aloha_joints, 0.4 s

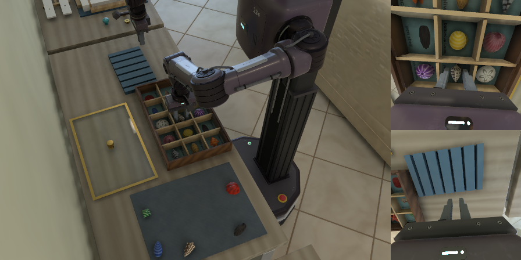R joints 99 79 -112 103 -77 -1 -67, 410 -424 132, 0 0 -100, 0 -100 0, 16. L joints 84 3 -116 92 -64 -7 88, 372 -38 29, 0 0 -100, 100 -2 0, 33. Torso joints 798. Base. Camera 687 898 1198, -23 -57 -79, -93 37 0
[1.463, 0.051, -2.016, 1.607, -1.118, -0.125, 1.528, 0.30, 1.732, 1.387, -1.958, 1.804, -1.337, -0.026, -1.161, 0.15, 0.798, 0.000, 0.000, 0.000]

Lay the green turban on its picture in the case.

[1.594, 0.161, -1.953, 1.768, -1.189, -0.052, 1.553, 0.30, 1.735, 1.387, -1.956, 1.807, -1.342, -0.025, -1.158, 0.15, 0.797, 0.000, 0.000, 0.000]
